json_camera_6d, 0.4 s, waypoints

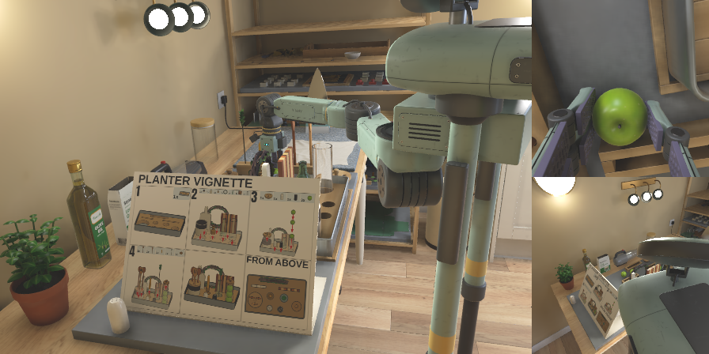R 31 -11 1566, 7 93 37, -46 36 -81, 46. Base. Camera 625, -7 -93 -37
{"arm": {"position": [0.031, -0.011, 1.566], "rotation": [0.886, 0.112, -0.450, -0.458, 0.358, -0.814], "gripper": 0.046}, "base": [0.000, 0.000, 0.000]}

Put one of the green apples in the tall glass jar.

{"arm": {"position": [0.041, -0.010, 1.564], "rotation": [0.797, 0.170, -0.580, -0.600, 0.334, -0.727], "gripper": 0.035}, "base": [0.000, 0.000, 0.000]}
